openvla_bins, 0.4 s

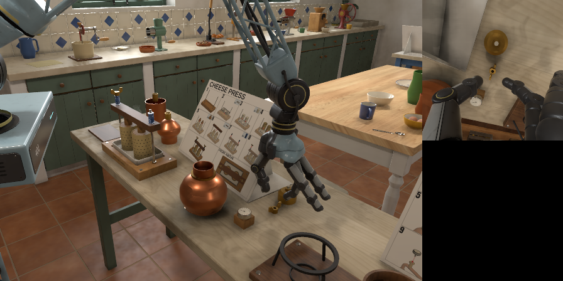R 180 134 914, -1 91 42, 81 25 -52, 41, tips 0 -33 176, 30 123 158, 0 31 178, -30 124 157. Camera 580, 0 -91 -42

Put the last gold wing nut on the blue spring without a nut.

128 154 140 128 133 130 51 128 133 128 128 128 128 128 124 128 128 128 128
